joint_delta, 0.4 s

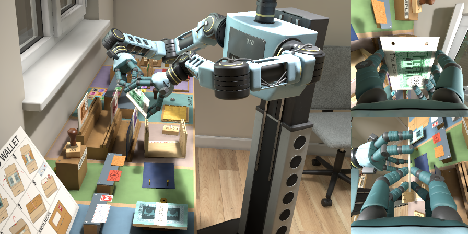R joints 19 53 -9 104 113 -88 74, 432 -201 262, -3 85 -52, 67 -37 -64, 0, tips 19 -7 131, 19 8 131, -19 8 131, -19 -7 131. L joints 90 10 -101 115 34 -74 -91, 444 -122 238, 68 -37 -64, 56 -31 77, 97, tips 19 57 132, 19 -57 132, -19 -57 132, -19 57 132. Torso joints 711. Base. Camera 959 1081 795, -44 -79 -42, -89 46 6

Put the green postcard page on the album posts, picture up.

R499500500500500501500515t500492500i500508500m500508500r500492500 L500499501498501500499485t500492502i500514502m500514502r500485503 B500500500
